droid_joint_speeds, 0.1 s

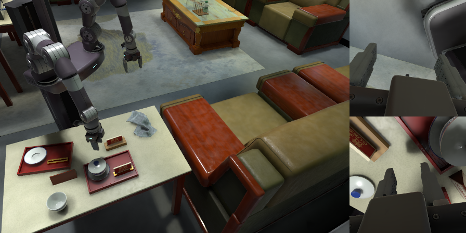R joints 18 31 46 77 -1 26 -38, 433 -315 734, -1 -1 -100, 36 -93 1, 41. L joints 17 9 30 129 1 11 -50, 296 261 825, 1 0 -100, -53 -85 -1, 94. Torso joints 626. Base. Camera 1059 -822 1692, -26 65 -71, 91 42 5

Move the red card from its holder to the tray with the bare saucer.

[-0.49, 0.02, 0.04, 0.06, -0.01, -0.08, -0.70, 0.61, 0.00, 0.00, 0.00, 0.00, 0.00, 0.00, 0.00, 0.00, 0.000, 0.000, 0.000, 0.00]
